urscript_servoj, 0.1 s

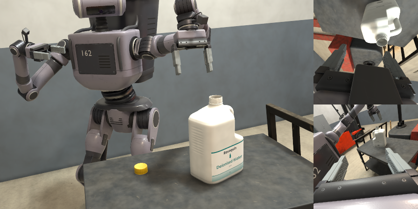R joints 39 28 -11 126 -73 72 -14, 340 -68 399, -2 99 -12, 99 1 -12, 94. L joints 122 73 -99 70 -99 95 33, 466 606 357, 30 20 -93, -62 78 -3, 94. Torso joints 338. Camera 1406 915 536, -87 -41 -28, -41 91 -7
servoj([0.6797, 0.4972, -0.1939, 2.2072, -1.2787, 1.2616, -0.2475]) # right
rq_move(0) # right
servoj([2.1363, 1.2712, -1.7251, 1.2255, -1.7353, 1.6632, 0.5757]) # left
rq_move(0) # left
set_torso([0.338])

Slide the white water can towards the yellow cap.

servoj([0.6773, 0.4972, -0.1938, 2.2078, -1.2792, 1.2615, -0.2493]) # right
servoj([2.1795, 1.2862, -1.7924, 1.1983, -1.7536, 1.6661, 0.5944]) # left
